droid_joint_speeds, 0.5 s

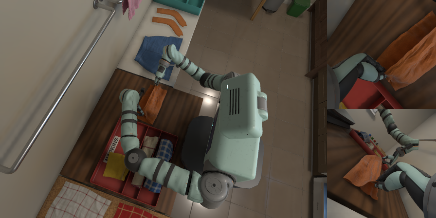R joints 22 30 16 101 129 -120 -24, 450 -260 53, 11 38 -92, 14 91 40, 0, tips 13 34 105, 17 40 105, 5 37 105. L joints 89 19 -73 70 121 -107 102, 466 -52 53, -69 0 -72, -72 1 69, 0, tips 11 -37 104, 19 -39 104, 2 -39 106. Torso joints 202. Base. Camera 315 278 1024, 4 -38 -92, -95 -31 8

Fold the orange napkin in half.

[0.10, -0.03, -0.04, -0.23, -0.05, -0.02, -0.12, 1.00, 0.000, 0.000, 0.000, 0.000, 0.000, 0.000, 0.000, 0.000, 0.000, -0.02, -0.21, 0.05, -0.56, 0.09, -0.08, -0.33, 0.99, 0.000, 0.000, 0.000, 0.000, 0.000, 0.000, 0.000, 0.000, 0.000, 0.000, 0.000, 0.000, 0.000]
